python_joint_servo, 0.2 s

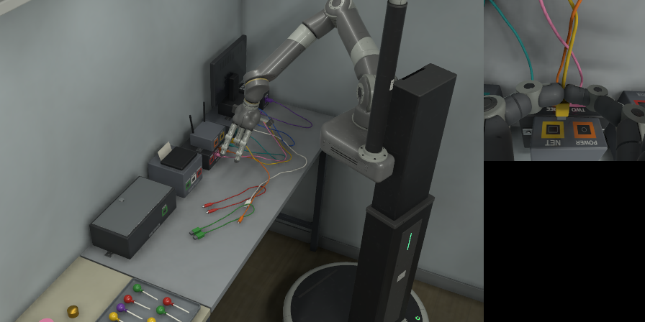R joints 33 69 58 117 -104 50 -48, 546 160 99, 14 14 -98, -44 90 7, 0, tips 0 -13 158, 30 107 170, 0 9 160, -30 107 170. Torso joints 897. Base. Camera -971 1521 1523, 60 -54 -60, -66 -75 1
arm.servo_j([0.581, 1.196, 1.010, 2.039, -1.817, 0.871, -0.840])
arm.gripper.move(0.000)
arm.move_thumb(0.000, -0.013, 0.158)
arm.move_index(0.030, 0.107, 0.170)
arm.move_middle(0.000, 0.009, 0.160)
arm.move_ring(-0.030, 0.107, 0.170)
torso.move(0.897)
base.move(0.000, 0.000, 0.000)

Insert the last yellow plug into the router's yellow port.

arm.servo_j([0.576, 1.197, 1.012, 2.024, -1.820, 0.890, -0.781])
arm.move_thumb(0.000, -0.010, 0.157)
arm.move_middle(0.000, 0.004, 0.157)
